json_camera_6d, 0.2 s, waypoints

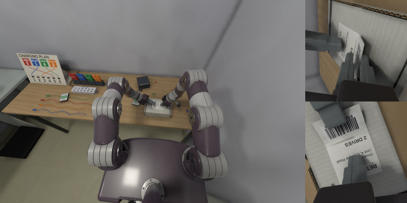R 83 28 911, -38 39 84, 31 -80 51, 0. L 1 20 911, 80 39 45, -59 36 72, 11. Base. Camera 863, 0 -55 -84
{"right": {"position": [0.083, 0.028, 0.911], "rotation": [-0.869, -0.458, -0.186, 0.311, -0.799, 0.515], "gripper": 0.000}, "left": {"position": [0.001, 0.020, 0.911], "rotation": [-0.120, 0.846, -0.520, -0.588, 0.361, 0.724], "gripper": 0.011}, "base": [0.000, 0.000, 0.000]}

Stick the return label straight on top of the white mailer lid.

{"right": {"position": [0.083, 0.029, 0.913], "rotation": [-0.869, -0.458, -0.184, 0.311, -0.798, 0.517], "gripper": 0.000}, "left": {"position": [0.001, 0.019, 0.911], "rotation": [-0.112, 0.836, -0.537, -0.595, 0.376, 0.710], "gripper": 0.012}, "base": [0.000, 0.000, 0.000]}
